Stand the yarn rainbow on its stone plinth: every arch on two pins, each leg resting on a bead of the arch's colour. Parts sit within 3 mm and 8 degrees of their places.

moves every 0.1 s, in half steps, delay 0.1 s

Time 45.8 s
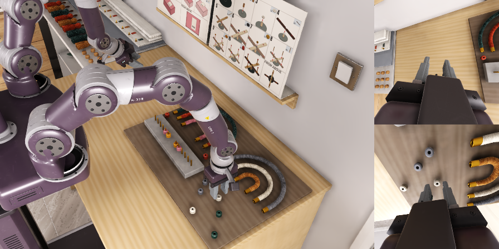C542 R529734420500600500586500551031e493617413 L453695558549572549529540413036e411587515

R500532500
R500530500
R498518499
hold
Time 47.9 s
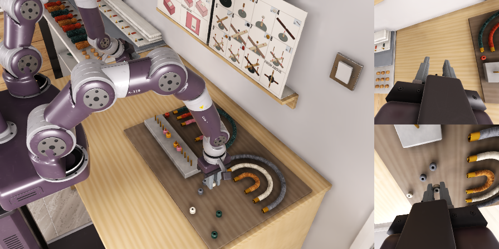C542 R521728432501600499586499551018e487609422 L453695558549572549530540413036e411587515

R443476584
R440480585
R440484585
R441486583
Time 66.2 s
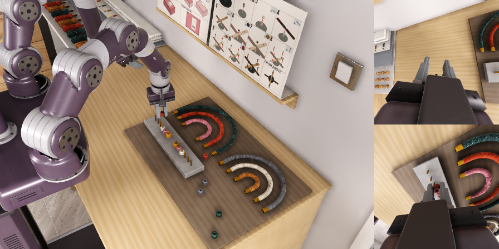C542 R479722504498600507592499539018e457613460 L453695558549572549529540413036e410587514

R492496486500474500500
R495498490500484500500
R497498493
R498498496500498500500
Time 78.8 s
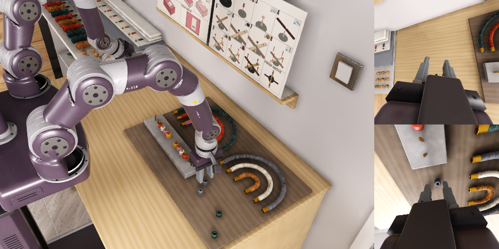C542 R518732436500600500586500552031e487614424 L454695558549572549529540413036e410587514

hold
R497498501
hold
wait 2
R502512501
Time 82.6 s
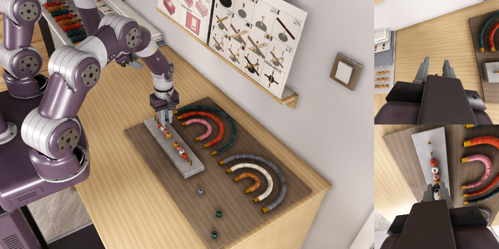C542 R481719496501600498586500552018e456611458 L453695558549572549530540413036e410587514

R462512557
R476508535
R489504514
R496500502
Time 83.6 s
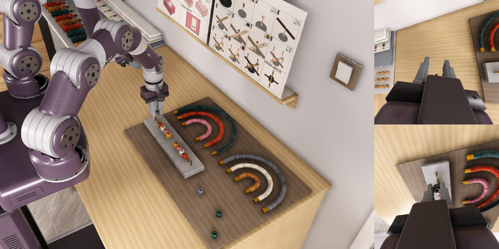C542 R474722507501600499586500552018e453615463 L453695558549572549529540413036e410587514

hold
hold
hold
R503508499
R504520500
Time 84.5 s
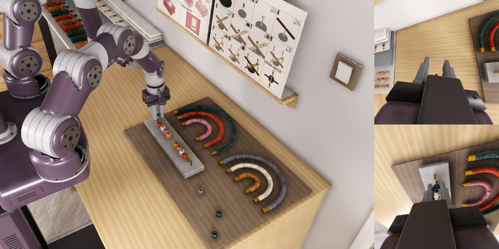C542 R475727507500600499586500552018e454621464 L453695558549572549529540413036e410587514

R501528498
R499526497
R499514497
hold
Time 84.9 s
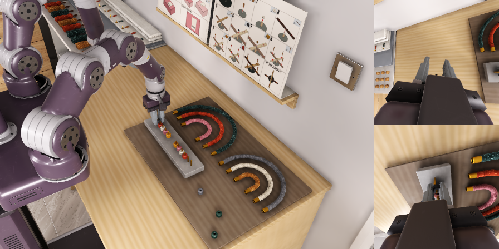C542 R475734507500600499586500552018e454625465 L453695558549572549529540413036e410587514

hold
R499498497500500500513
hold
hold
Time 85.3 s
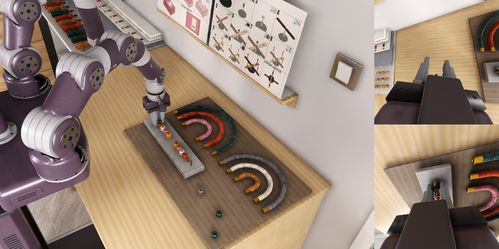C542 R475734507500600499586500552031e454625465 L453695558549572549529540413036e410587514

hold
R499496497
R499482497
R500464496
R509446478
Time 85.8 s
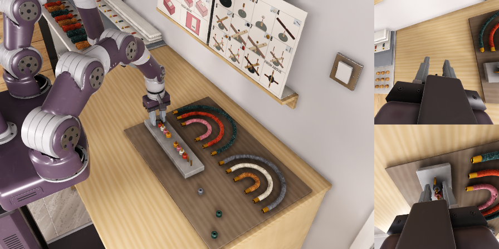C542 R475730507500600499586500552031e454622465 L453695559549572549529540413036e410587514

R521438454
R533448429
R542466411
R545480401
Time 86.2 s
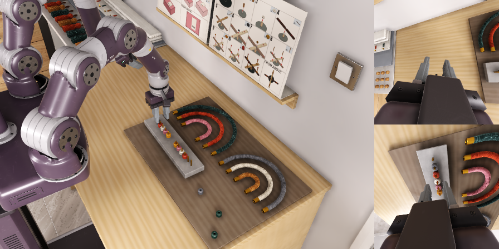C542 R482720494500600500586500552031e458609456 L453695558549572549529540413036e410587514

R546488399
R546494399
R547500398
R547506398
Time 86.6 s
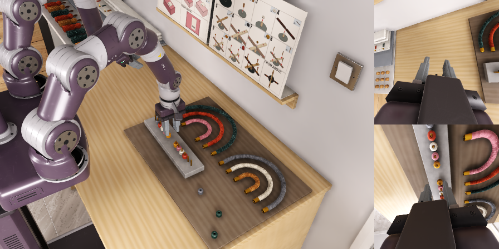C542 R492718473500600500586500552031e466603444 L453695558549572549529540413036e410587514

R547512398
R545518398
R545522401
R545528401
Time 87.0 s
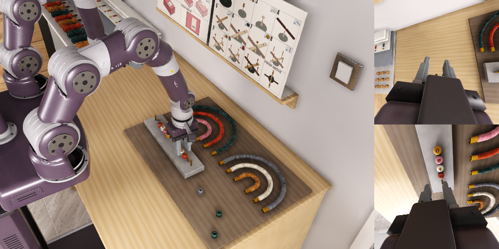C542 R502722452500600500586500552031e475603433 L453695558549572549529540413036e410587514

R545532401
R545534405
R540536414
R530530434
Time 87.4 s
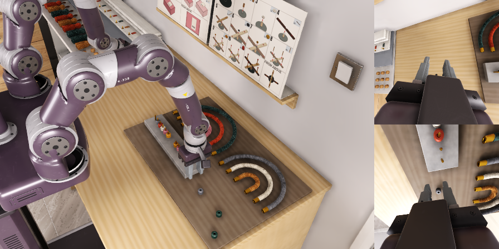C542 R511729432499600500586501552031e484609421 L454695558549572549529540413036e410587514

R518522457
R508510479
R500502493
hold
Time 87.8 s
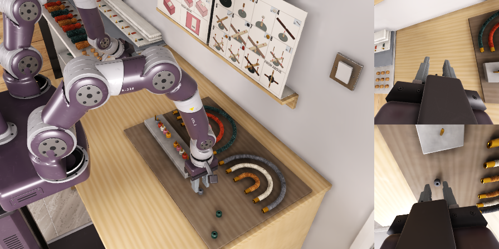C542 R514732426500600500586500552031e486611418 L454695558549572549529540413036e410587514

R498500499
R498502499
R501514498501502498500
R503526499
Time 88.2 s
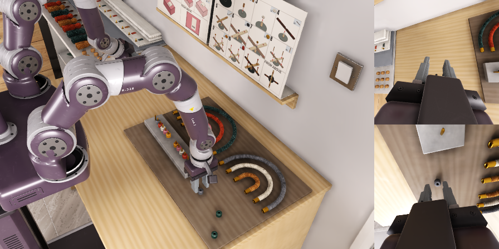C542 R514734426500600500586500551031e487613418 L454695558549572549529540413036e410587514

R503532499
R500530500
R498516499
R498504499
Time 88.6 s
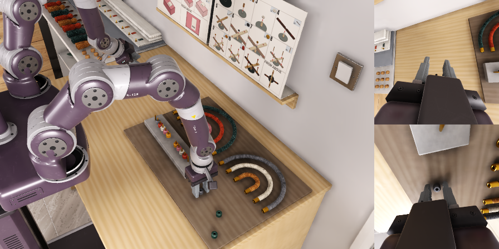C542 R515740426500600500586500551031e489618419 L454695558549572549529540413036e410587514

hold
R497498501500500500482
hold
hold
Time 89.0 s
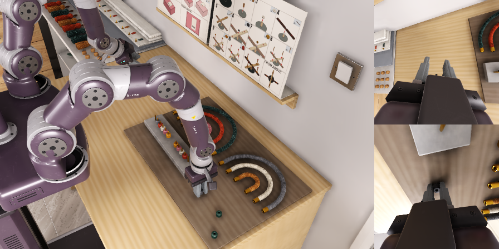C542 R514740427500600500586500551018e489618419 L454695558549572549529540413036e410587514

hold
R498498499500500500494
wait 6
R497484501
R497466505
R491450525
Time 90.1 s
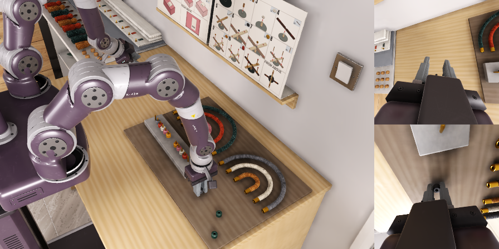C542 R514736427500600500586500551018e487615419 L454695558549572549529540413036e410587514

R483442550
R478444573
R472454586
R469466591
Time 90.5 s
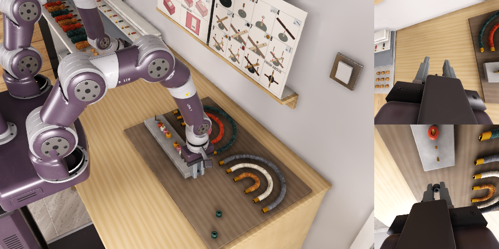C542 R510725441501600499586500551018e480606427 L453695558549572549530540413036e410587514

R471474588
R478484566
R483492542
R491496518
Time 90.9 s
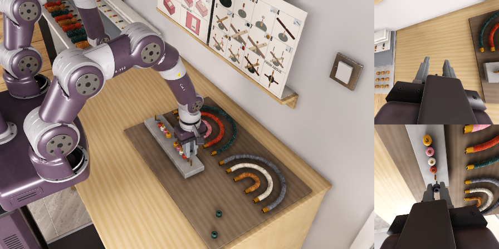C542 R505722456501600499586500551018e475605435 L453695558549572549529540413036e410587514

R497498505
hold
hold
R496508495
R493520496
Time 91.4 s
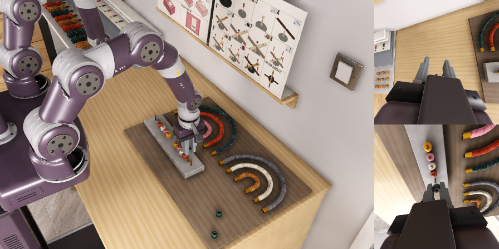C542 R505722457500600500586500551018e475605436 L453695558549572549529540413036e410587514

R495524497
R498524499
R499528497
R499530497
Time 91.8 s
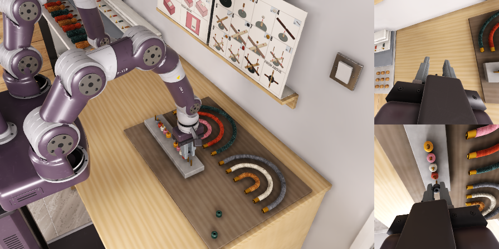C542 R504727456500600499586500551018e477610437 L453695558549572549529540413036e410587514

R498530499
R498524499
R498514499
hold
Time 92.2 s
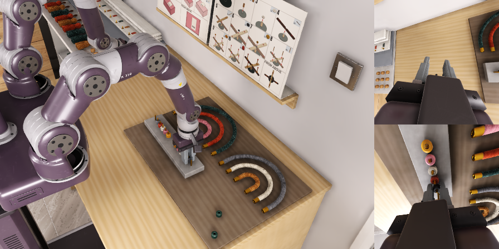C542 R504733456500600500586500551018e478614438 L454695558549572549529540413036e410587514

hold
hold
R498498499500500500513
hold
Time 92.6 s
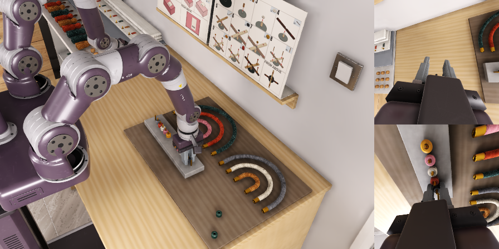C542 R504734456500600500586500551020e478614438 L453695558549572549529540413036e410587514

hold
hold
R499490497
R499474497
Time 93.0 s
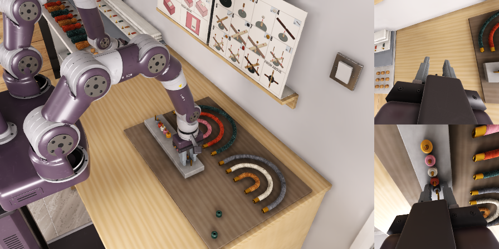C542 R504733456500600500586500551031e478614438 L454695558549572549529540413036e410587514

R506460487
R517452466
R531464439
R542488418
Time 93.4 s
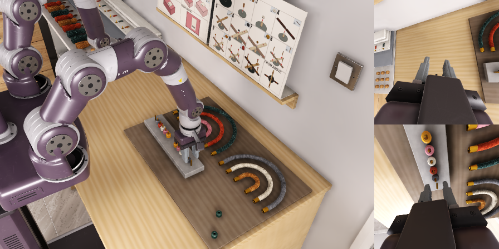C542 R508725449500600500586500551031e478607432 L453695558549572549529540413036e410587514

R549506406
R550512401
R545516401
R541518401
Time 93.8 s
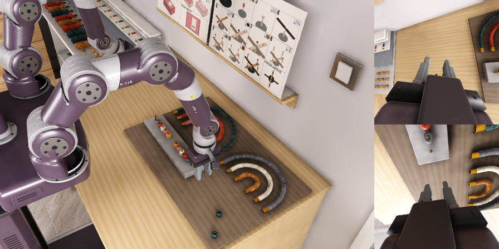C542 R519727429500600500586500551031e486609418 L454695558549572549529540413036e410587514

R541520401
R539520404
R530518418
R520512442
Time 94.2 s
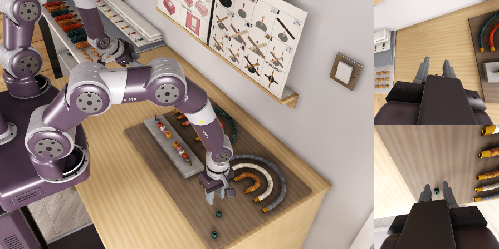C542 R527731409499600501586500551031e491614405 L454695558549572549529540413036e410587514

R510506466
R502502485
hold
hold
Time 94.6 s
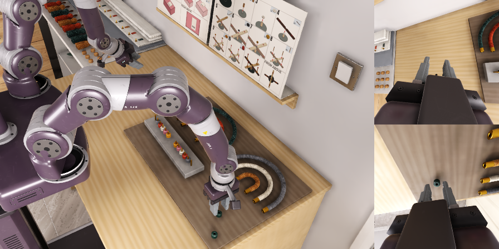C542 R528732405500600500586500551031e492615403 L454695558549572549529540413036e410587514

hold
R498512499
R498528499
R498534499
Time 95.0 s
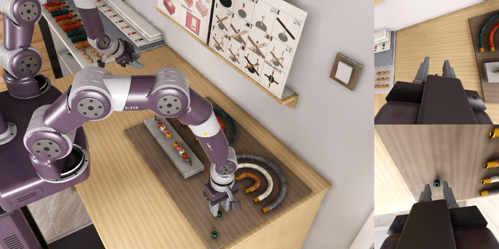C542 R528735405500600500586500551031e493618403 L454695558549572549529540413036e410587514

R498530499
R498516499
R498504499
hold
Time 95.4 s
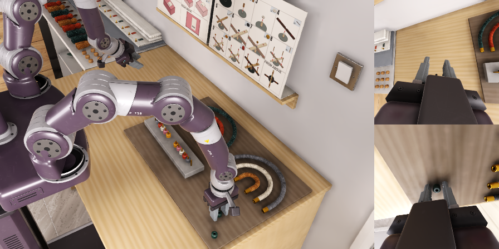C542 R528740405500600500586500551031e494622403 L454695558549572549529540413036e410587514

R497498501500498500482
hold
R498498499
hold
R498498499500500500494
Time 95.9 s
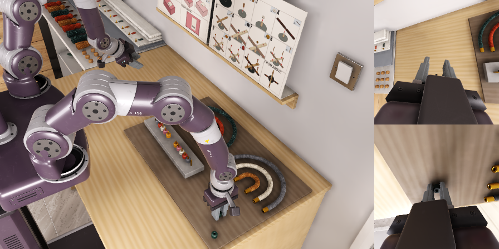C542 R528740405500600500586500552018e494622403 L454695558549572549529540413036e410587514

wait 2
R497482501
R494464506
R479456534
R460458564
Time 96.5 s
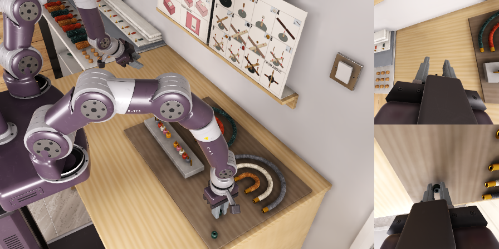C542 R527735406500600500586500552018e492616405 L454695558549572549529540413036e410587514

R447464585500500500500e477456559 Le498500499
R444472593
R445478595
R443482594
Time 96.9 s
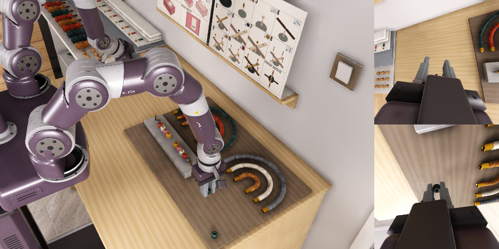C542 R517728424501600499586500552018e486608418 L453695558548572549529540413036e410587514

R442482596
R442482596
R444484597
R444486597
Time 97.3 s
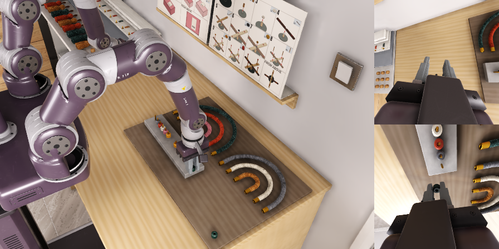C542 R505725445501600499586500552018e477604432 L453695558548572549529540413036e410587514

R446488598
R446490598
R446492598
R446492598
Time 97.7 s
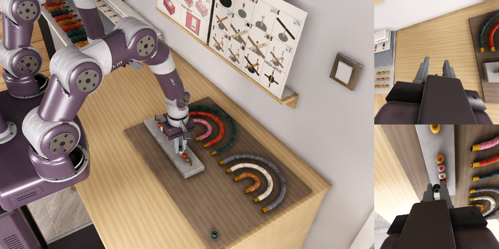C542 R494722466501600499586500552018e468604444 L453695558548572549529540413036e410587514

R447492599
R447496599
R449496600
R449498600
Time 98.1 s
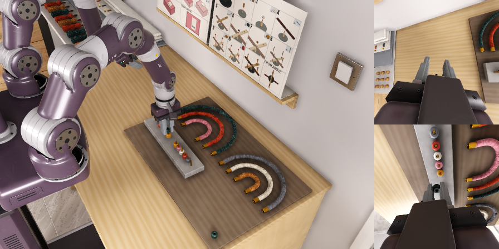C542 R483721487501600499586500552018e458608455 L453695558549572549530540413036e410587514

R450500599
R454502592
R467502569
R479500546
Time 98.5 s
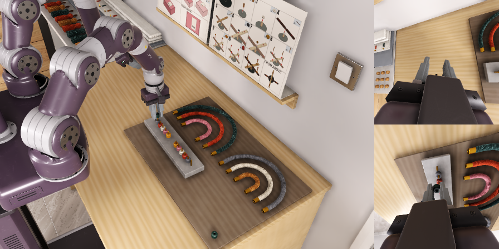C542 R473722508501600499586500552018e452615464 L453695559549572549530540413036e410587514

R489500521
R497500505502500501500
hold
hold
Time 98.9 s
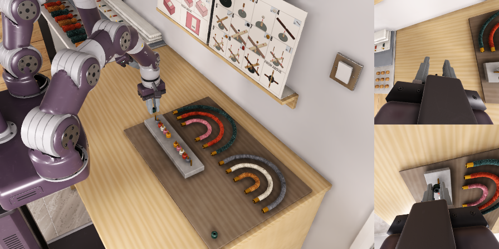C542 R471722512500600499586500552018e451617465 L453695558549572549529540413036e410587514

hold
hold
R503508499
R506518499
R506522499
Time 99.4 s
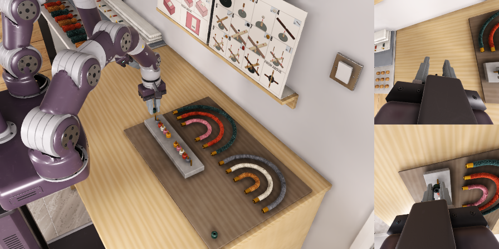C542 R471724512500600499586500552018e451619466 L453695558549572549529540413036e410587514

R501522498
R501526498
R499530497
R499530497
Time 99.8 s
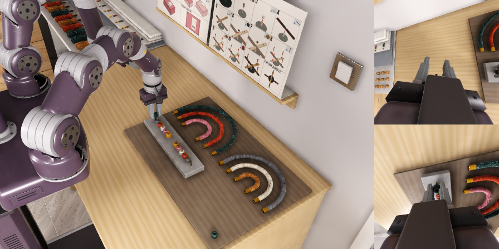C542 R472730512500600499586500552018e452624467 L453695558549572549529540413036e410587514

R499526497
R499516497
hold
hold
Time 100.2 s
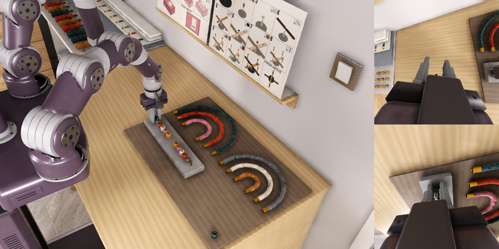C542 R472734512500600500586500552018e452627468 L453695558549572549529540413036e410587514

R499498497500500500513
hold
hold
hold
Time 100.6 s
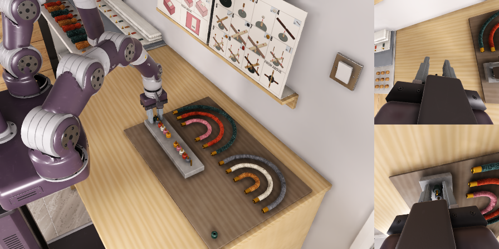C542 R472734512500600499586500552031e452627468 L453695559549572549529540413036e410587514

R499490497
R498474499
R504460486
R513452464
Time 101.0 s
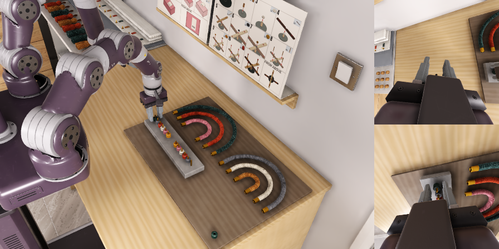C542 R472729511500600500586500552031e452623466 L453695559549572549529540413036e410587514

R525456438
R532472414
R538486401
R540492398
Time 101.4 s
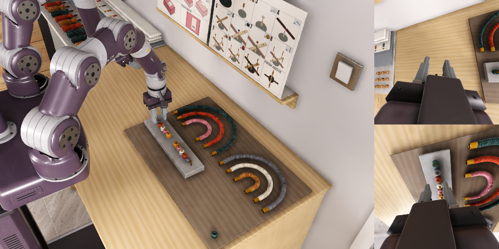C542 R479723495500600500586500552031e457611458 L453695558549572549529540413036e410587514

R540496398
R539500397498500499500
R539502397
R539502397
